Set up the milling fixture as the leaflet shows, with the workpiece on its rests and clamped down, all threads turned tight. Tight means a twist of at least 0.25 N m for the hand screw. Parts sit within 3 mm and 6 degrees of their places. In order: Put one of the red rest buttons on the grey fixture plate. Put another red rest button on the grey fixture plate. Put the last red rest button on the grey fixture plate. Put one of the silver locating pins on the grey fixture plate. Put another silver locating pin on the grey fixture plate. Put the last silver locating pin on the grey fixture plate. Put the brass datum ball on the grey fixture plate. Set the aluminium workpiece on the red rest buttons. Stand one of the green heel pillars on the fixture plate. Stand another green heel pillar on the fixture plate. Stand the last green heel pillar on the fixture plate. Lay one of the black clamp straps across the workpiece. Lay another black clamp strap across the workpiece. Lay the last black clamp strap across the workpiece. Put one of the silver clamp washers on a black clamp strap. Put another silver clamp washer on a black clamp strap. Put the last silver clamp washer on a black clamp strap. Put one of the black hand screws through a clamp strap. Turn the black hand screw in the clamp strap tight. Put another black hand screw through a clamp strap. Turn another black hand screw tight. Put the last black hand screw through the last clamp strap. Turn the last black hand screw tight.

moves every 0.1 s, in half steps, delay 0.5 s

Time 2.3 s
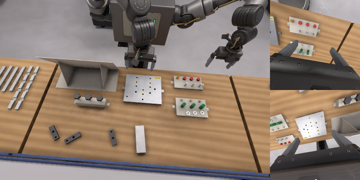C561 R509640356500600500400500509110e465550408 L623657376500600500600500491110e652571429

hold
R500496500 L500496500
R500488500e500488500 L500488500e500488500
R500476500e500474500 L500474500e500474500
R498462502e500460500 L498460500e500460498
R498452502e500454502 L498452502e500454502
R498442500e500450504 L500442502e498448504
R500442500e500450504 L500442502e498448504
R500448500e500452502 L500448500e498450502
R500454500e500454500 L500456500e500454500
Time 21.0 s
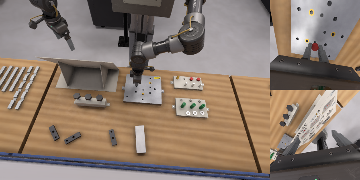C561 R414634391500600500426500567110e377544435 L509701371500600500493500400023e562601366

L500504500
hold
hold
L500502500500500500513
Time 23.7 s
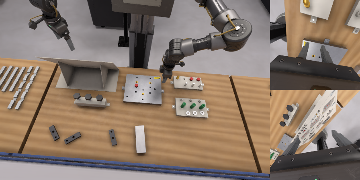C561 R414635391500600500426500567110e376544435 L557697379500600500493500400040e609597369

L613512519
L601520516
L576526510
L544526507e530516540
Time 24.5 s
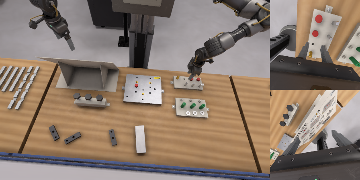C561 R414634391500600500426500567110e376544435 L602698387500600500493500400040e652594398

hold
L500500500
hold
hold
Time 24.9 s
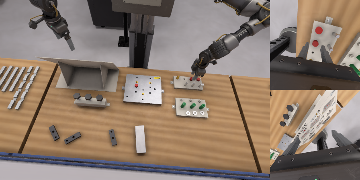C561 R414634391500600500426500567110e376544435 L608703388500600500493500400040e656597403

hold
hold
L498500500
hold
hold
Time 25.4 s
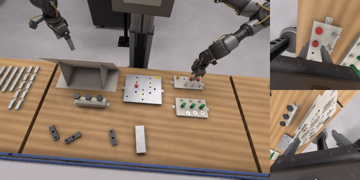C561 R414634391500600500426500567110e376544435 L609703388500600500493500400040e656597403

hold
L500516500
L500530500
L502532500
L500524500
L500514500
hold
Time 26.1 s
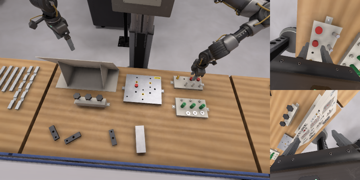C561 R414634391500600500426500567110e376544435 L608703388500600500493500400040e656597403

hold
L500500502500500500460
hold
L500500500
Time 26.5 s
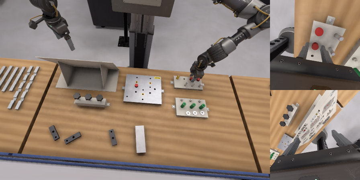C561 R414634391500600500426500567110e376544435 L608709388500600500493500400040e655601402

hold
hold
hold
hold
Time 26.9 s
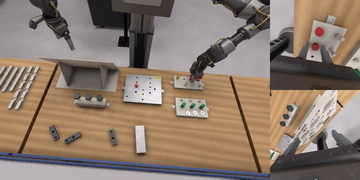C561 R414634391500600500426500567110e376544435 L608709388500600500493500400037e655601402

hold
L500478500
L494456500
L466442492
L435444484e461478448
L407456474e431484420
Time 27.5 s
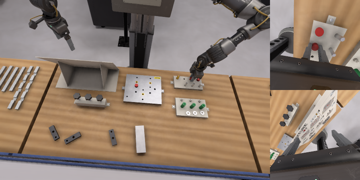C561 R414634391500600500426500567110e376544435 L608709388500600500493500400023e655601402

L390470469e411492409
L382484469e397504410
L382492471e393506418
L386496471e388504427
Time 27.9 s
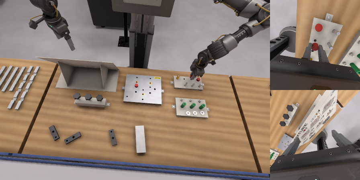C561 R414634391500600500426500567110e377544435 L605701387499600500493500400023e655598402

L384496471
L384498471
L384498471
L384500471
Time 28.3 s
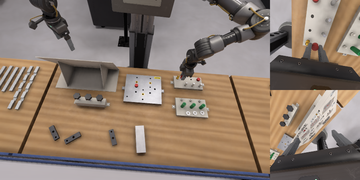C561 R414635390500600500426500567110e377544435 L583696381500600500492500400023e639596385

L386498471e388500471
L386500471
L386500469
L391506474
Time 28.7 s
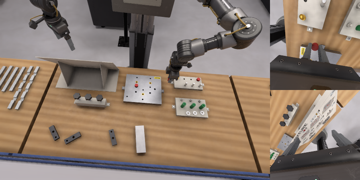C561 R414634391500600500426500567110e377544435 L561695375500600500493500400023e617597372

L407508476
L437512484
L465512490
L486510497
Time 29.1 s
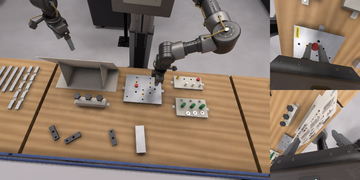C561 R414634391500600500426500567110e377544435 L538695369500600501493501400023e594598366

L494506498
hold
L498500500
hold
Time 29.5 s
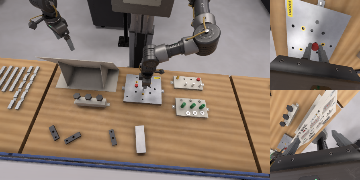C561 R413635391500600500426500567110e377544435 L521697365500600501493501400023e576601365

hold
hold
hold
hold
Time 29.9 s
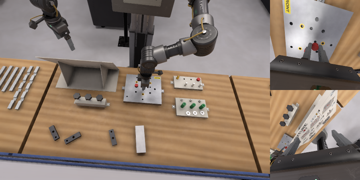C561 R414634391500600500426500567110e377544435 L520699364500600500492500400023e574602365

hold
L502500500
hold
hold
hold
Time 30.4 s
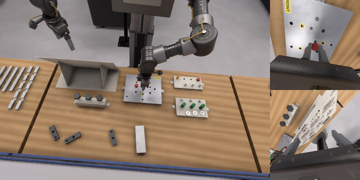C561 R414634391500600500426500567110e376544435 L520698364500600500492500400023e574602365

L500516500
L498532500
L500538500
L500530498
L502526500
L500520500
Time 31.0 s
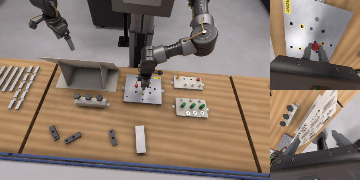C561 R414634391500600500426500567110e376544435 L520699364500600500493500400023e574602365

L500512500
L500504500
hold
hold
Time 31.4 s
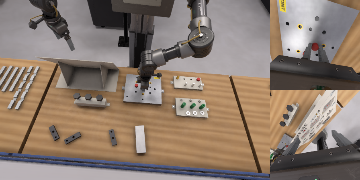C561 R414635391500600500426500567110e376544435 L520705364500600500493500400023e573606366

L500502500500500500513
Le498496500
hold
L500500500
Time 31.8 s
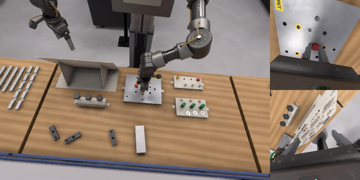C561 R414634391500600500426500567110e376544435 L520708364500600500492500400023e573608367

hold
hold
L502490500500500500504
L502472500
L518458505
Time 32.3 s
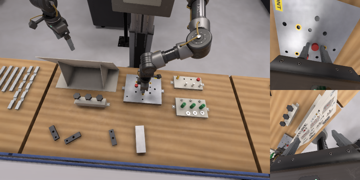C561 R414635391500600500426500567110e376544435 L520708364500600500492500400036e573608366

L549456511
L583464517
L607474520e604472498
L619486525e614480507
L621492527e615486515
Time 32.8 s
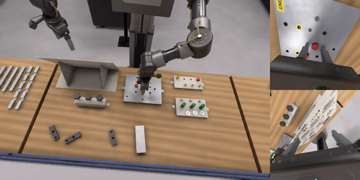C561 R414635391500600500426500567110e376544435 L520706364500600500493500400040e573606366

L619496527e617490523
L617498527e612492531
L619498527e616488539
L619498525
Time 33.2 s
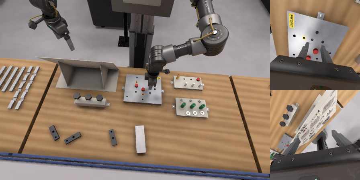C561 R413635391500600500426500567110e376544435 L534698367500600500493500400040e588601365

L621498525
L619498525
L619498527
L619498527
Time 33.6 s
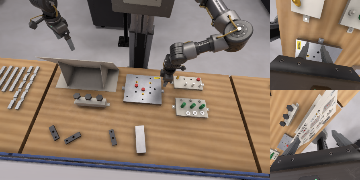C561 R414635391500600500426500567110e377544435 L557697372500600500492500400040e611599370

L619500527e599484590
L619504525e591486596
L615512523e579492595
L603520522e561500586
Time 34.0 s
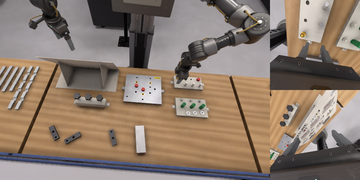C561 R414634391500600500426500567110e376544435 L581697378500600500492500400040e634597381

L575526518e540502561
L543526511e518506531
L518522503e506504508
L506512498
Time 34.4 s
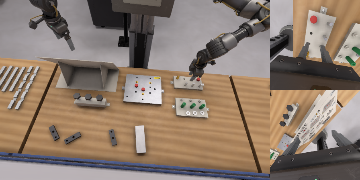C561 R414635391500600500426500567110e376544435 L604697383500600500492500400040e653594399

L502506498
hold
hold
hold
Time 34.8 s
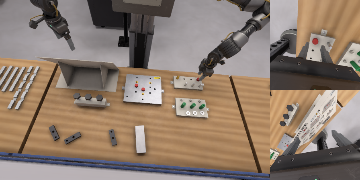C561 R414634391500600500426500567110e376544435 L620701387500600500492500400040e662595412

hold
hold
hold
hold
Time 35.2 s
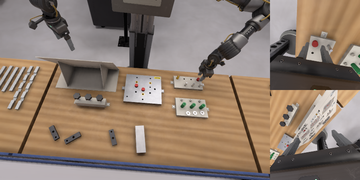C561 R414635391500600500426500567110e376544435 L621703387500600500492500400040e662595412

L498500502
hold
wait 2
L500514498
L502528498
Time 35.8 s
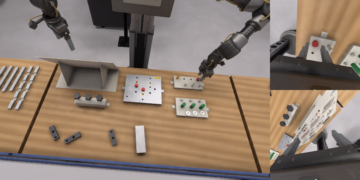C561 R414634391500600500426500567110e376544435 L621703387500600500492500400040e662595412

L502532500
L502526500
hold
L498504500
hold
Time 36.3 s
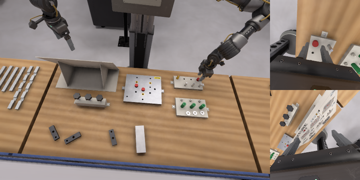C561 R414634391500600500426500567110e376544435 L621704387500600500492500400040e662595411

L500500502500500500460
hold
hold
L500500500
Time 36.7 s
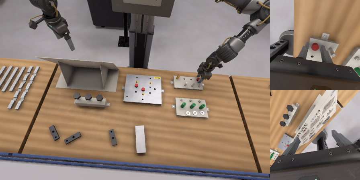C561 R414634391500600500426500567110e376544435 L621709387500600500492500400040e660598410

hold
hold
hold
hold
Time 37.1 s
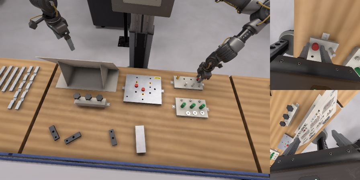C561 R414634391500600500426500567110e376544435 L621709387500600500492500400029e660598410

L498480500
L492458500
L466442494
L437442488
L409454483500500500500e454488431
L391470478e433492410
L385484477
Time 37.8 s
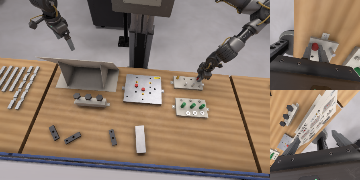C561 R414635391500600500426500567110e376544435 L621708387500600500492500400023e661598410

L383492479
L383496481
L381498481
L381498479e386508425
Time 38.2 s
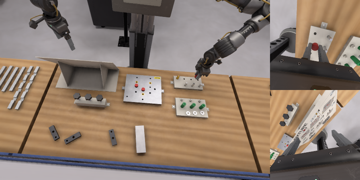C561 R414634391500600500426500567110e377544435 L610698385500600500493500400023e657594405

L381498477e384502433
L383498477
L383498479
L385500481
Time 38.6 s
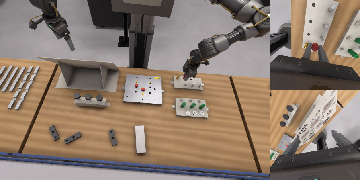C561 R414635391500600500426500567110e377544435 L588695380500600500493500400023e640595386

L387502481
L395504482
L407508482e407506486
L437512488
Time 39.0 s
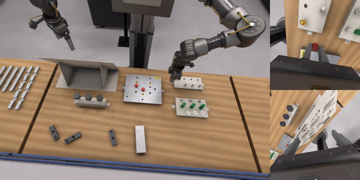C561 R414635391500600500426500567110e377544435 L564695376500600500493500400023e618597372

L462512492
L486508497
L494504498
hold
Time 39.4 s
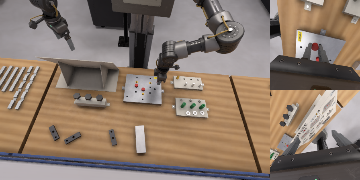C561 R414634391500600500426500567110e377544435 L542696372500600500493500400023e596599366

hold
hold
L500518500
L500534500
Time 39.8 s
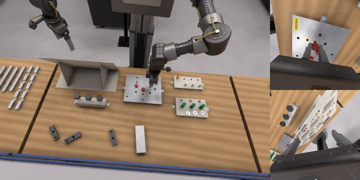C561 R413635391500600500426500567110e377544435 L533698370500600500493500400023e586600365

L502540502
L502532500
L502526500
L500520500
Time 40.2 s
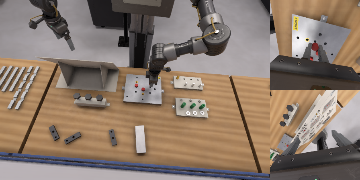C561 R414635391500600500426500567110e377544435 L532698370500600500493500400023e586601365

L500512500
L500504500
hold
hold
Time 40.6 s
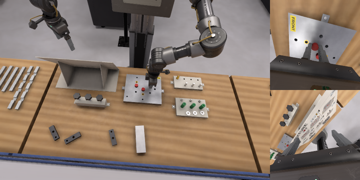C561 R414634391500600500426500567110e377544435 L532704370500600500493500400023e585606366

L500502500500500500513
hold
hold
hold
